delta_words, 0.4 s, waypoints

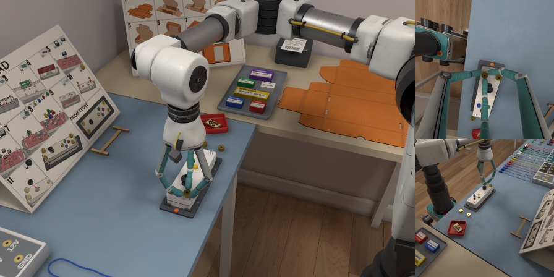R -42 613 589, 0 100 0, -78 0 63, 17, tips 0 -15 198, 13 7 198, -12 7 198. Base. Camera 1470, 0 62 78, 100 -1 0

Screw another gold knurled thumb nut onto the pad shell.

R down 3 ccw 56 open 1t500501501i498500501m498501501 B500500500
